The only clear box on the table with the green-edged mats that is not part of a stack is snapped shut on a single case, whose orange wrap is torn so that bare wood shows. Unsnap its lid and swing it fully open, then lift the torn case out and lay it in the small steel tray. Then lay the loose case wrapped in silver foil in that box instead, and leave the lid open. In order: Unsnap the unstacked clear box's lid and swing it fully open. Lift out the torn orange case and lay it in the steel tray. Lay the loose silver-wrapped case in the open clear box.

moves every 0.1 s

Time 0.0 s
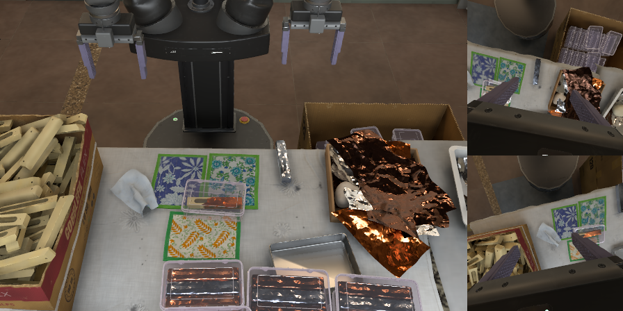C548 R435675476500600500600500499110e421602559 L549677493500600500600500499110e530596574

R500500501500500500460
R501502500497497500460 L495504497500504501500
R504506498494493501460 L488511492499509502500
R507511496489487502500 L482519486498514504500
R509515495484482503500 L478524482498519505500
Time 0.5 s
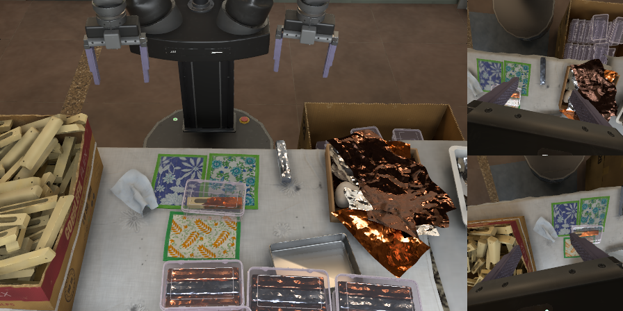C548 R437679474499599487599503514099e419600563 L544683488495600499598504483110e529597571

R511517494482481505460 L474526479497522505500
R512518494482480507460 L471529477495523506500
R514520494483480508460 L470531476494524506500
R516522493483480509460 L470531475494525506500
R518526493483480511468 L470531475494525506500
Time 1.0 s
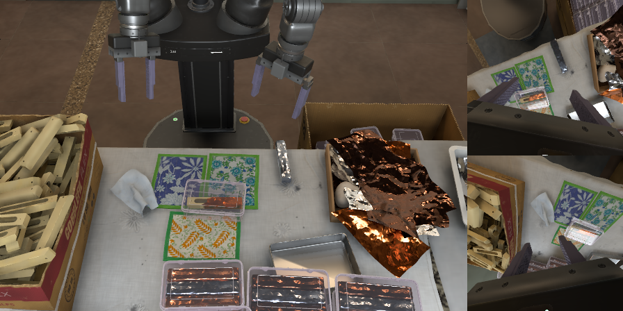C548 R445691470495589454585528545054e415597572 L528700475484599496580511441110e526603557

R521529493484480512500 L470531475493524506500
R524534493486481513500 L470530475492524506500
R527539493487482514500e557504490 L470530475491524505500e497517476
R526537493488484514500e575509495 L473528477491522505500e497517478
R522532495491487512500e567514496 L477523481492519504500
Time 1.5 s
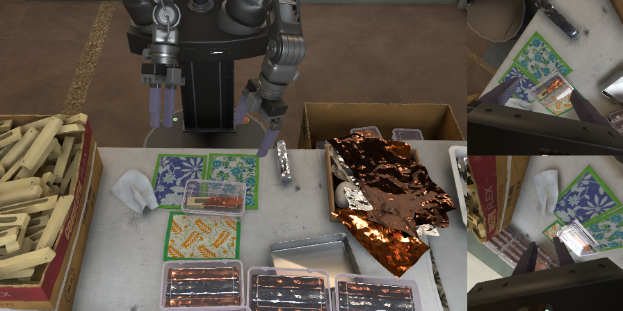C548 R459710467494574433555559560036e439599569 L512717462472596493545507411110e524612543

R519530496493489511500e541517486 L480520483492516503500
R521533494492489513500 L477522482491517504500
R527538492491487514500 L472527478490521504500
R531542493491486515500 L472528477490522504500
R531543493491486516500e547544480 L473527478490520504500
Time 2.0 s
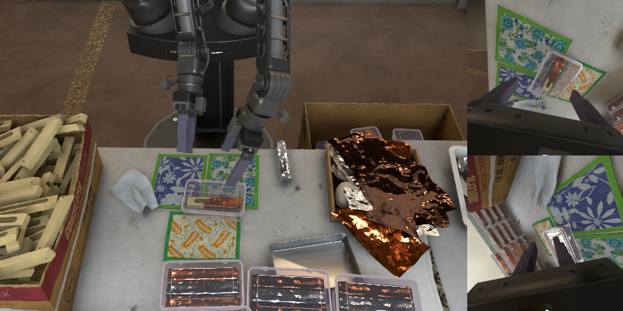C548 R473732463493562422522577559036e460613556 L498731451462592490510493401110e525624532

R526536495492489515500 L477523481490517503500
R519526497493492511500 L481518485491514502500
R511514498496495506500 L487511491494509502500
R503505499 L494504496
R500500500499500501500
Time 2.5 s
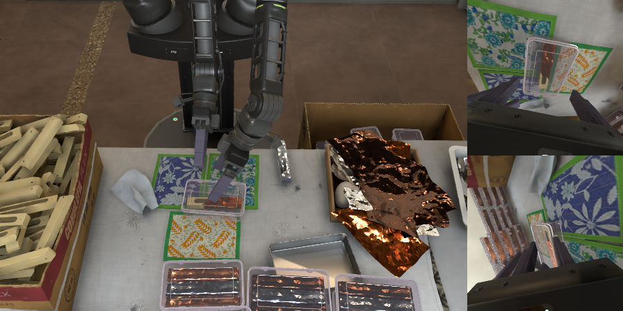C548 R480742462493555417505584555036e475628553 L491738445457589488492483402110e526634526

L499499501
hold
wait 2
R499499501
R498498501 L499499502
hold
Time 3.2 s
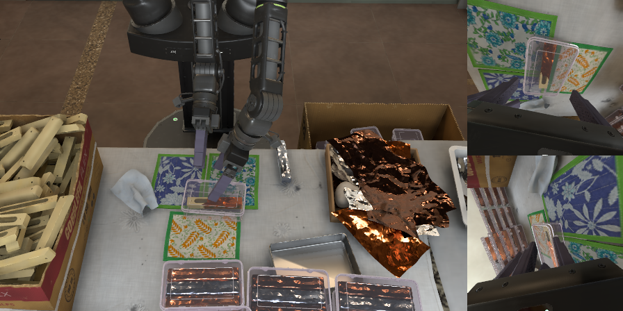C548 R480742462493554416504584554036e475628553 L491738445457589488492483402110e526634526

hold
hold
R500507499499500500500 L495507500
R500514497498500500500 L492516499499501500500
R500519496497500500500 L492519498
R500519496497500500500 L494517496
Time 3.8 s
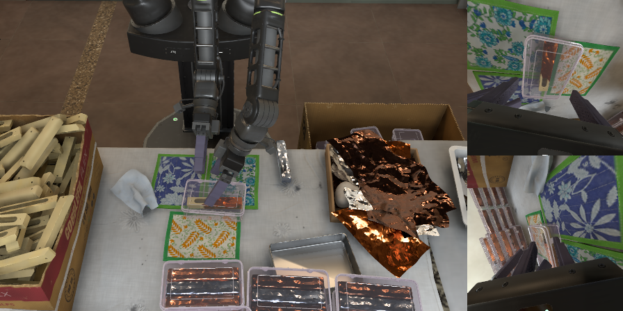C548 R480747460493552415504585552036e477634550 L489744444456589488492482402110e525637524

R499514494498500500500 L495516497
R499508492 L496515497
R498504492499500500500e502508497 L498513498
R498501492 L500513501
L500507501
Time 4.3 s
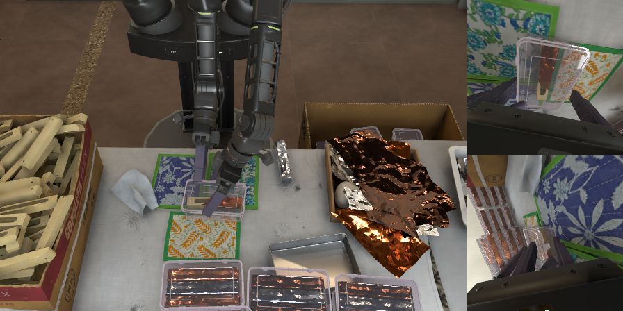C548 R479752456492550414504587550036e478640547 L487752443456589488491482402110e524644521

hold
R500499501
L500499501
hold
hold
L499499501500500500486
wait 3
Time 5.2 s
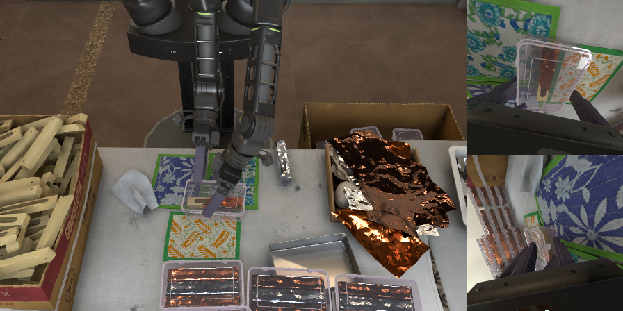C548 R479752455492550414504587550036e478640547 L487753443456589488492482402110e524644521

hold
hold
R499497499
R499495497
R500492497 L500500501
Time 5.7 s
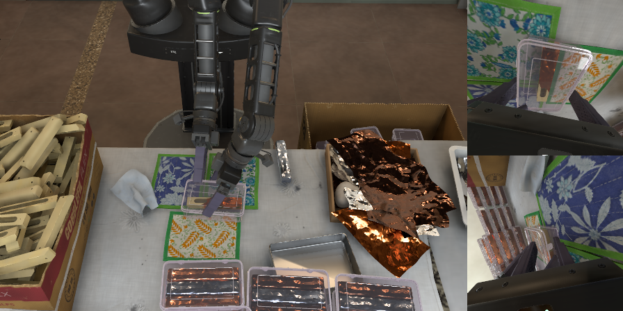C548 R479751454492550414504587550036e478640547 L487753443456589488492482402106e524644521

R500490498 L500501501
R500489499 L500502501
R499487499 L500504502
R499486498 L500506502
R499488499 L499505503
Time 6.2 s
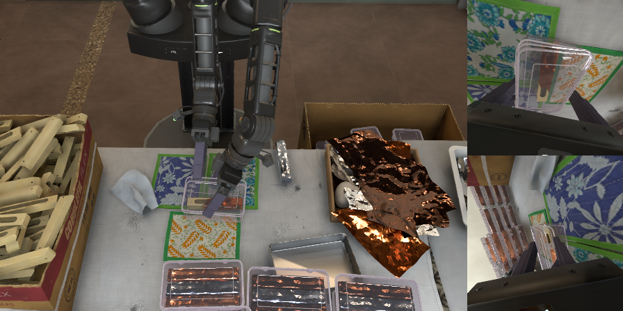C548 R479746454493551414504586550037e476635548 L487753442456589487492482402107e524645521

R499491499
hold
R499499500
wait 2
L499503503500501499510
L499501503
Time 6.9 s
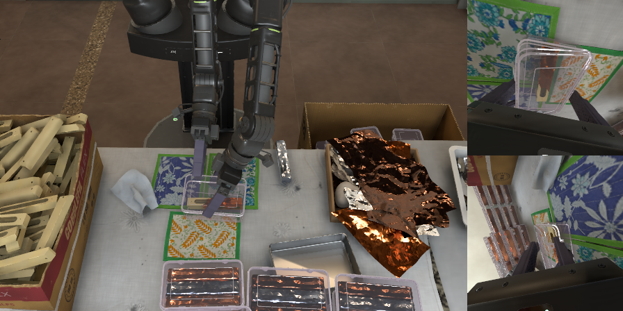C548 R479744453492550414504587550036e476634549 L487753443457589487492482402107e524645521

hold
L500499501500500500500
L500498501
L500496501
L501490501
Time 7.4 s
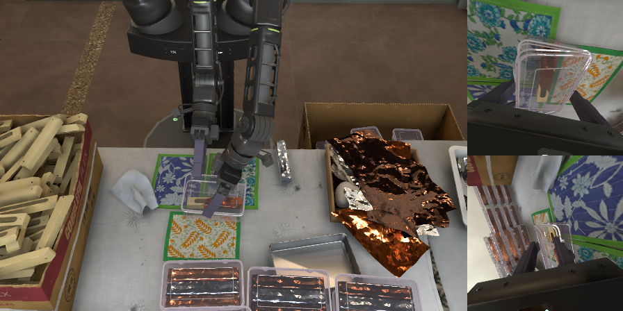C548 R479744453492550414504587550036e476634549 L487753443457589488492483402110e524644521

L504483502e499489504
L510474503e502482507
R499499500 L516468503e507479509
R499493498 L524470502500500498500
R499486494e497491505 L530475500500500496500
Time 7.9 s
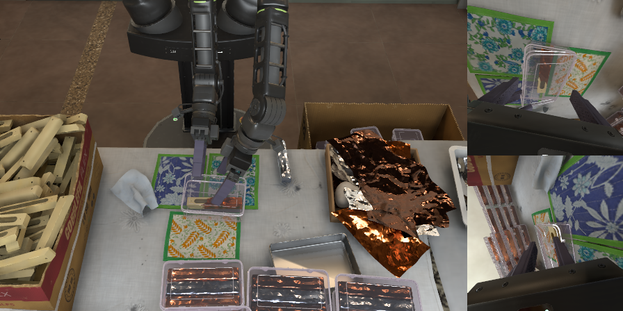C548 R479743453492550414504587550036e475633549 L495739444458590487492482402110e526635525

R499482491502500499500e495488505 L535483496500499495500
R499480489504500499500e491485504 L538490494500499494500
R498477483505500500500 L539493493500499493500
R498476478506500500500 L538493493499499493500
R497478474506501499500 L532494494499499494500
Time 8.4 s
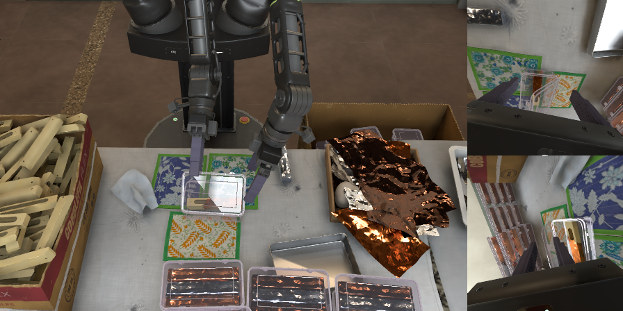C548 R479731444493556418505583556036e471626551 L516733440468594486491483402110e530634526

R496481472506501499500 L524495496499499495500
R496486472505500500500 L512497498
R498491474503499500500 L503499500500500499500
R499495474502499499500
R497499471502500499500
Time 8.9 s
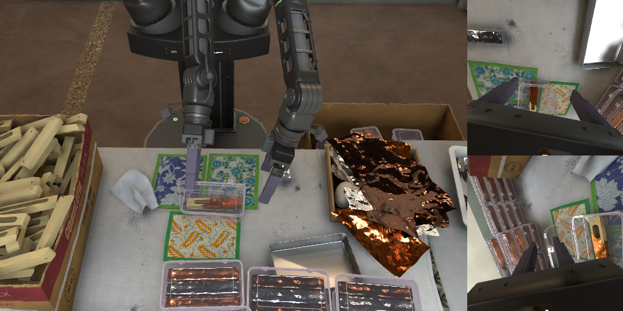C548 R478725429493563423505577563036e470630546 L523732439473595486491483402110e531634526

R495503469502500500500
R496508472502500500500
R497511477502500500500
R498513482
R499512487501499500500
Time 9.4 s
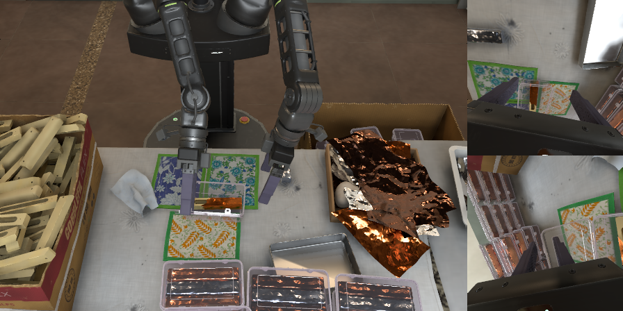C548 R476730414493566426506575566036e456638531 L523732439473595485491482402110e531634526

R499506493
hold
hold
L500499501
hold
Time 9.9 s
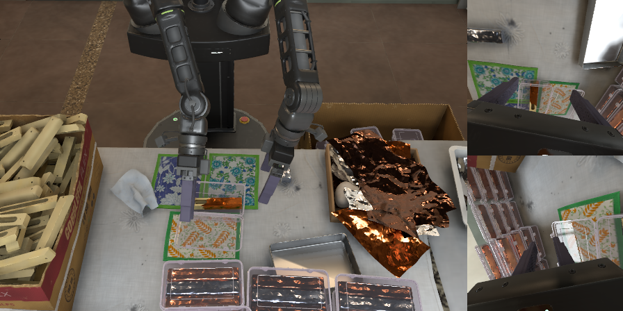C548 R476732412493567426506574567036e454641529 L523732439473595486491483402110e531634526

R499500501
R497498502 L498499501500500500460
R491492506 L493501502501499502460
R484484510 L486502503503499503460
R477478515 L479504504504498505500
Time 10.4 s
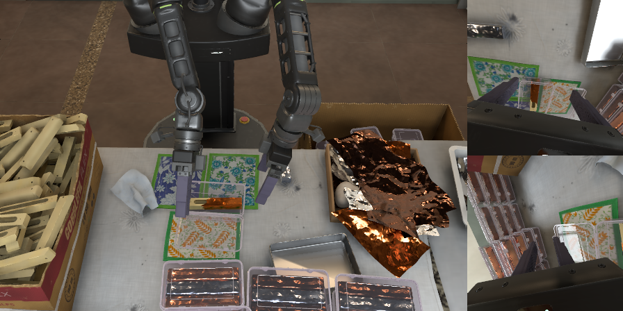C548 R472729414493567426506575566036e454636531 L520733439470595488492485401110e531635525

R471475520 L474505504505498507500
R470476526501500500500 L472506504505498507460
R472481530 L473505505505497507460
R476487531501500500500 L476505504505497506460
R481493530502500500500e521487527 L479504504504498505466
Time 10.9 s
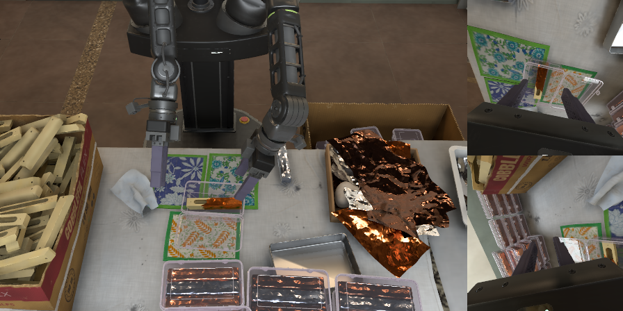C548 R458718428494567426506574567036e455619544 L506736441459591495499494400068e529641522

R481495532502500500500e539498532 L480505503504499505500
R479491537502500500500e541501536 L478506503503499504500
R477488539e525495533 L479508503502499503500
R475490540501500500500e510490528 L480509503501499502500
R478492535502499500500e502489523 L482510502
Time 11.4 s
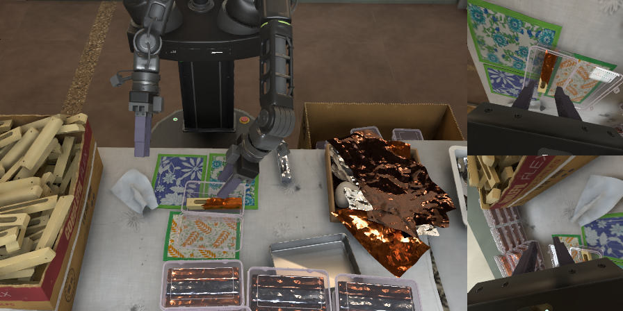C548 R446712447495569428506572569036e470617563 L494741442453589499501500400043e526646520

R483495528e498490517 L486509502
R489497519 L491506501500500500500
L496502501
hold
hold
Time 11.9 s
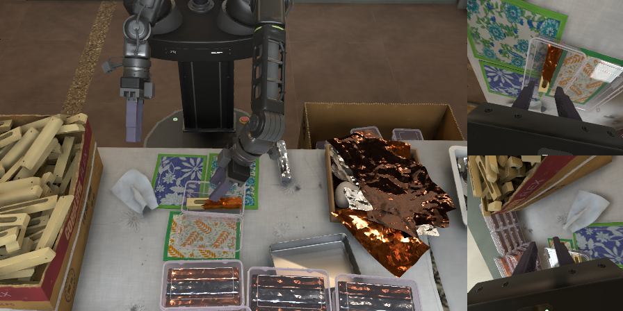C548 R441711455496571429505571570036e470614568 L490743443453588499501500400043e524647520

hold
L500508500
L500518499
L500524500e497517495
L500525501e497516496
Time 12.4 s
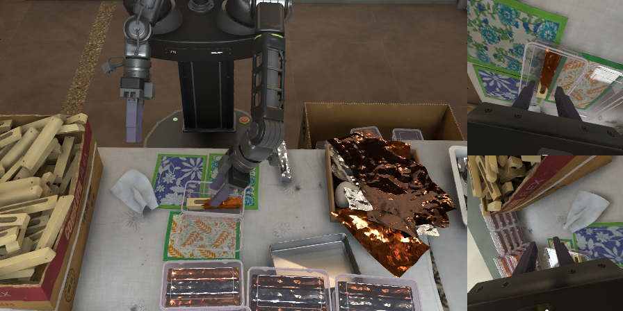C548 R441711455495571429505571570036e470614568 L490750442453588500501500400043e524652518

L499520501e499514496
L500513501e500509498
L500505500
L500501501
hold
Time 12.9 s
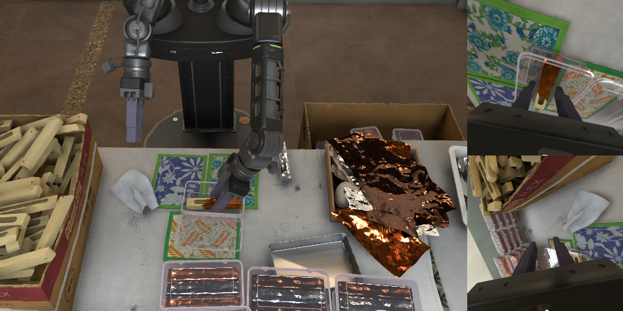C548 R441711455495571429505571570036e470614568 L490757442453588499501500400043e524657517

hold
L500499500500500500480
hold
hold
hold
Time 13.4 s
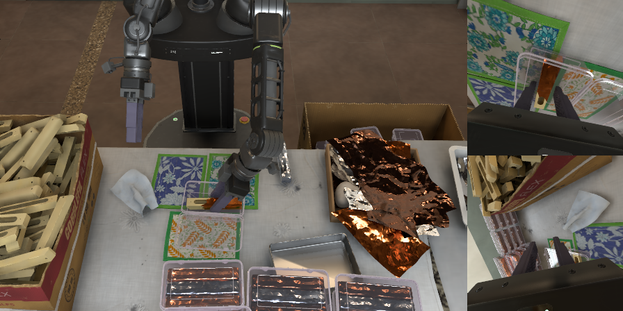C548 R441711455495571429505571570036e470614568 L490757442453588500501500400034e524657517

hold
hold
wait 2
L500497501500500500496
L500488501
L499476501
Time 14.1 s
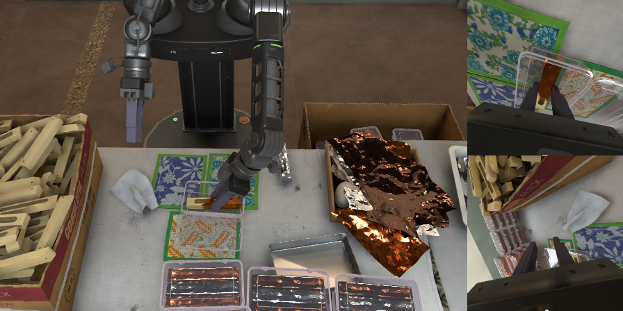C548 R441711455495571429505571570036e470614568 L491755442453588499501500400027e524655518

L499465501
L502459500500499500500
L512465492497495498500
L524476482494491495500
L532489476492488494500
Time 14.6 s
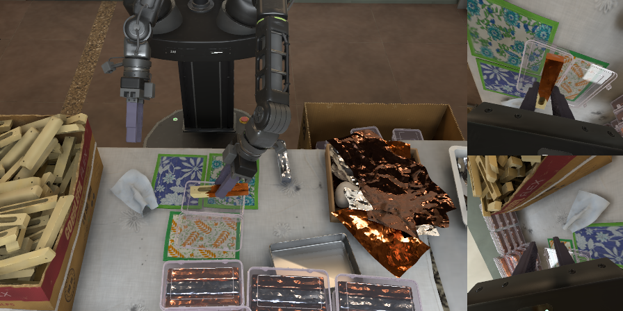C548 R441711455495571429505571570036e470614568 L496737438457590492509495400027e525643521

L536499473491486494500
L538503472490486495500
L537503471489486495500e502499500
L538502471489486495500
L537502472489486495500
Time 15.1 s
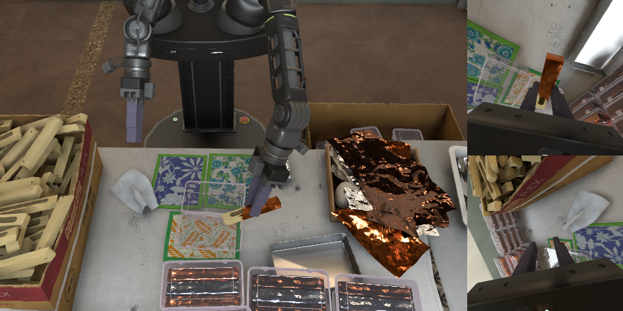C548 R441711455495571429505571570036e470614568 L517738422471589466533476409027e528642522

L538502473489485495500
L538502473488485496500
L538502472488486497500
L538502472488487497500
L538503472489489497500
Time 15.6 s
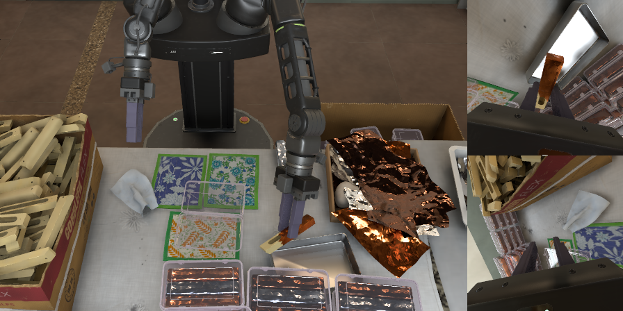C548 R441711455495571429505571570036e470614568 L538740406489581442552455428027e532647520

L537505473491491498500
L531507478494495499500
L523507484
L512504492
hold
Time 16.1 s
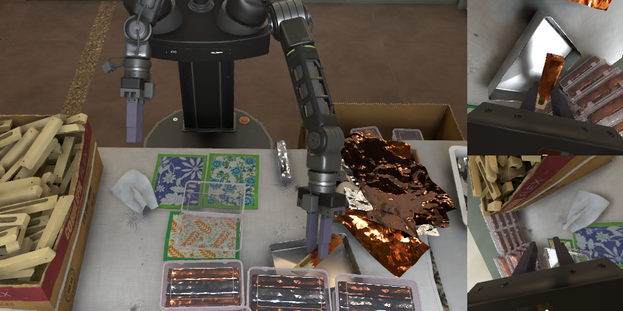C548 R442711455495571429505571570036e470614568 L553744396496576435557448436027e537663518

hold
hold
L498507500
L497515500
L498520500
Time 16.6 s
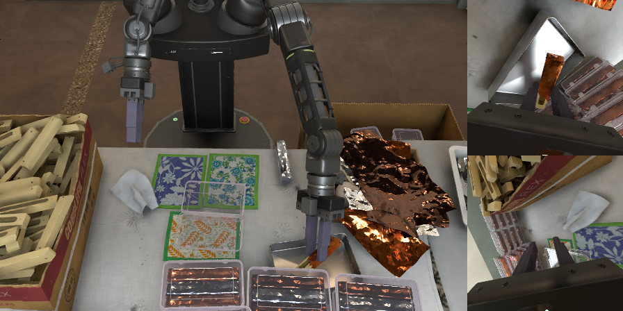C548 R441711455495571429505571570036e470614568 L552747395496576435557448436027e537667517

L499520501
L499516501
L499511501
L500505501
hold
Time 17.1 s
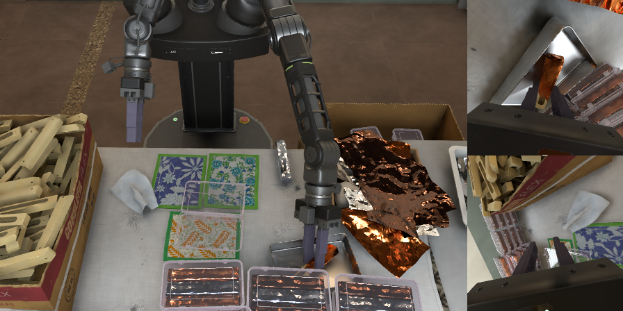C548 R441711455495571429505571570036e470614568 L552755395496576435557448436027e538674517

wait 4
L499498500
hold
hold
hold
L500499501500500500516
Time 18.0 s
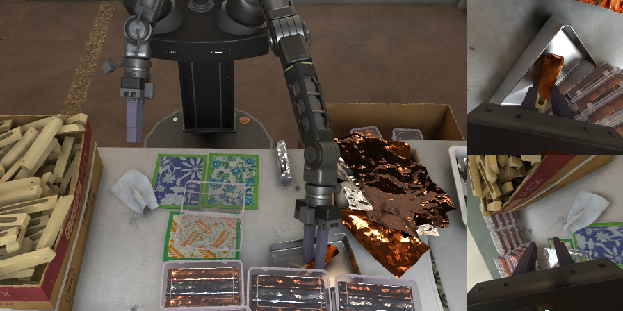C548 R441711455495571429505571570036e470614568 L552755395496576435557448436027e538675517

hold
hold
hold
hold
hold
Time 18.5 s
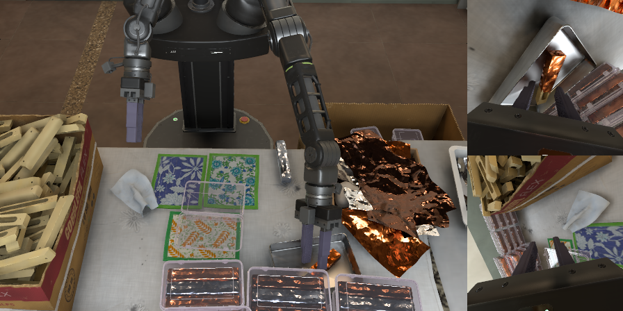C548 R441711455495571429505571570036e470614568 L552755395496576435557448436043e538675517

L499493502
L499483504
L499470507
L500461511e496453503
L498462521503497503500
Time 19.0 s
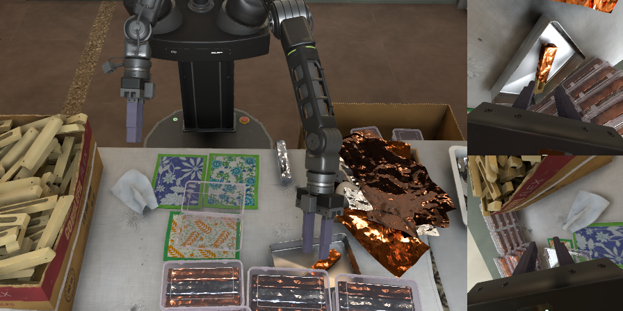C548 R441711455495571429505571570036e470614568 L552744398496575434557448437043e537659518

L496472537507491507500
L493485550510486509500
L491498558513482511500
L490505562514480512500
L490507563514479511500
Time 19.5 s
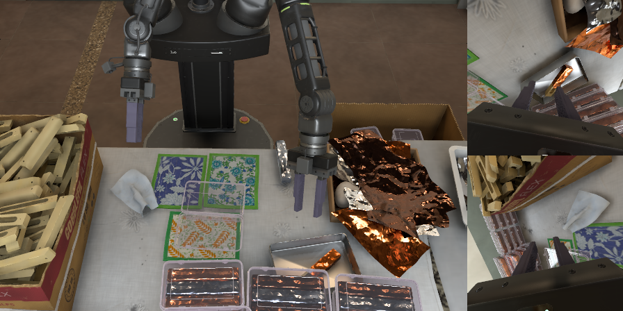C548 R441711455495571429505571570036e470614568 L548737424497585448581471448043e531632527

L490506564514479509500e474473516
L490506564514478508500e472477515
L490506563514477508500e473481515
L491506563514477507500e473485515
L491506562513478505500
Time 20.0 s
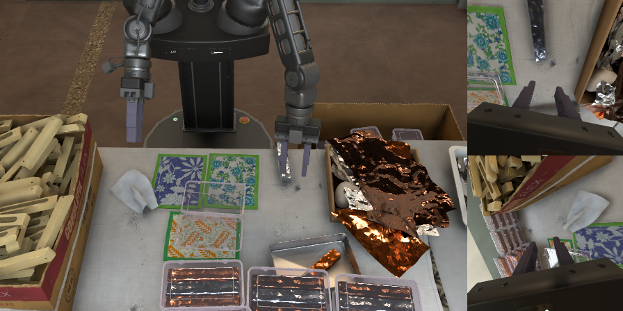C548 R441711455495571429505571570036e470614568 L543740459499595470598495482043e518619537

L491507560512479504500
L492509550510483503500
L495511535506491501500
L498510520
L499504508
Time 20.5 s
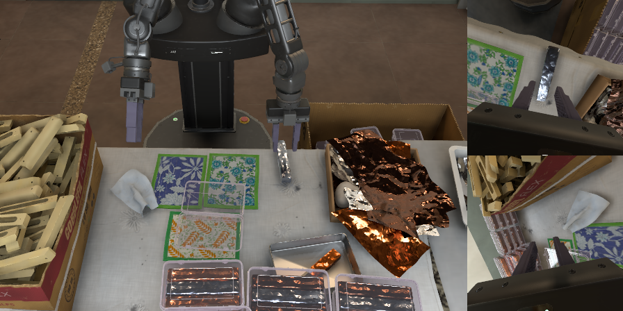C548 R441711456495571429505571570036e470614568 L540745482501598482600500506043e512614542

hold
hold
hold
hold
hold
L500501500
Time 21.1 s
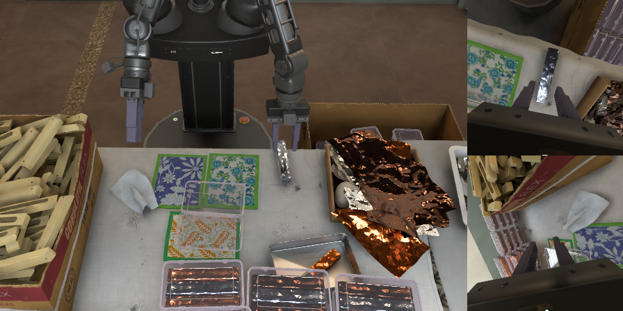C548 R441711456495571429505571570036e470614568 L539746482501599483600500506043e512614542

hold
hold
hold
L500509501500499500500
L500519501500498500500
L500525500e504513486
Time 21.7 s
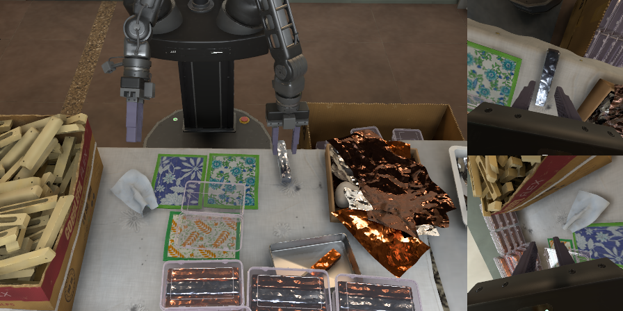C548 R441711456495571429505571570036e470614568 L540750482501599483600500507043e513617539

L500525500e505514486
L500520500
L500513501
L499506501
hold
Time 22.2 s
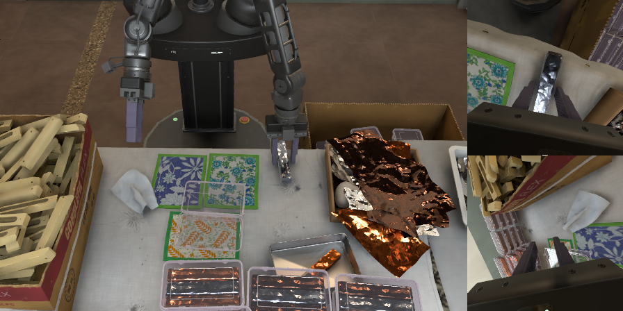C548 R441711456495571429505571570036e470614568 L540760482501599483600500507043e516622534

hold
hold
L500499501500500500483
hold
hold
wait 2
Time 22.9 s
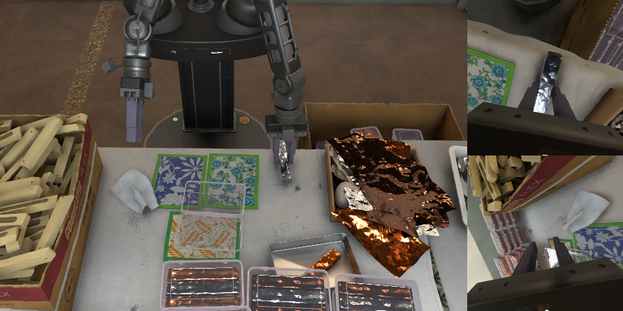C548 R441711456495571429505571570036e470614568 L540760482501599483600500507029e516622534

hold
L500493500
L500481500
L498468499500502500500
L494457497500505500500
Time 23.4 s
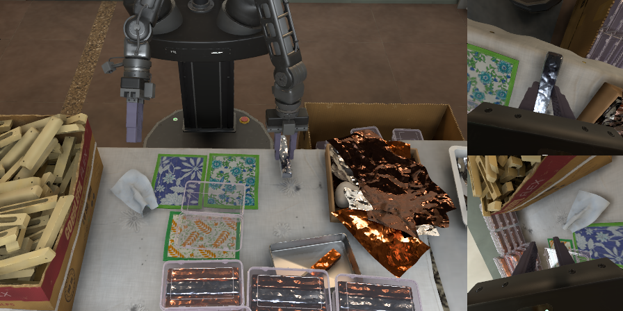C548 R441711455495571429505571570036e470614568 L540752482501598483600500506029e514618538

L488461492501512499500
L479477484503522498500e487498505
L473490479503528498500e490507494
L471497478503530499500e496510490
L472500478502531500500e501512488
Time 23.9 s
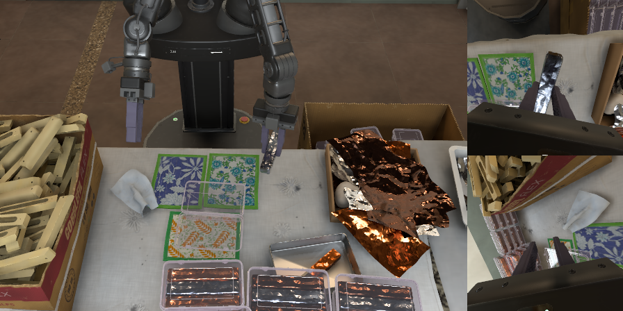C548 R441711456495571429505571570036e470614568 L528740473497599488594499465029e509617541

L472501478501531500500
L471500478501530501500
L471500478501530501500
L472500478500530501500
L472500479499530502500
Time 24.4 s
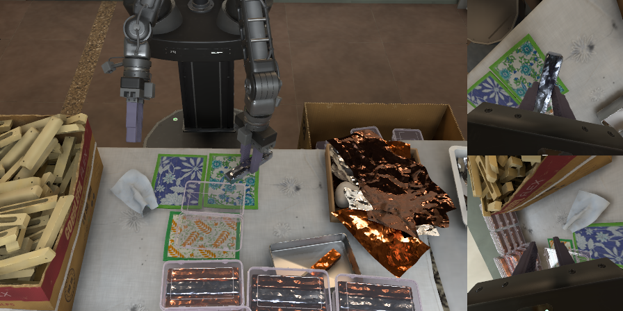C548 R441711455495571429505571570036e470614568 L512741460491599494558501419029e510625533

L472500479499530503500
L472500478499530503500e499523485
L471500478499530503500
L470501478498529503500
L474504479498522502500
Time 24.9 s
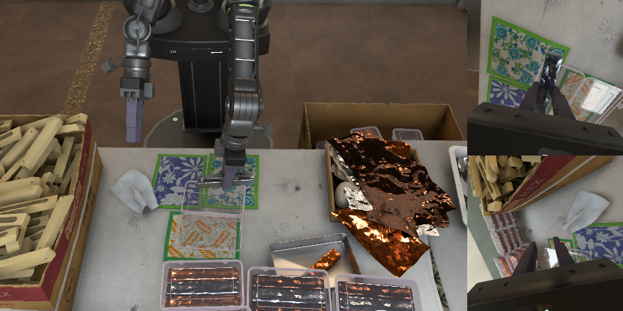C548 R441711455495571429505571570036e470614568 L497742448484599501504501400029e510639524

L478509482499512501500
L485509488499504501500
L493504495
hold
hold
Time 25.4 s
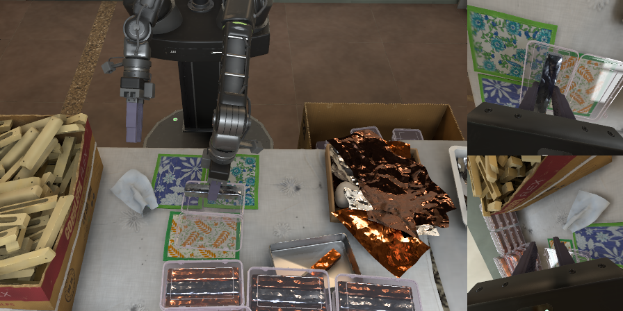C548 R441711455495571429505571570036e470614568 L490745442483599501493500400029e509649521

hold
L501504501
L502509502500501500500
L501512502
L500514501
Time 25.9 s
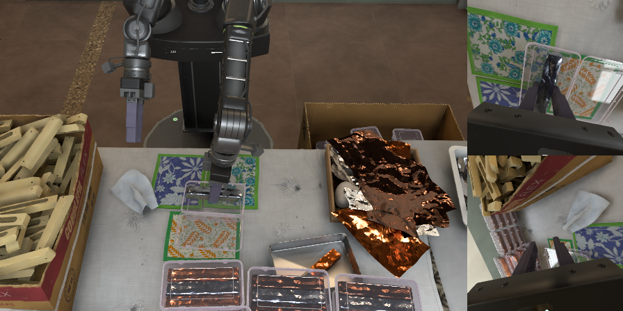C548 R441711455495571429505571570036e470614568 L490749443483599502492501400029e509651520

L500516500
L500518501
L500515501
L500510501
L500505501
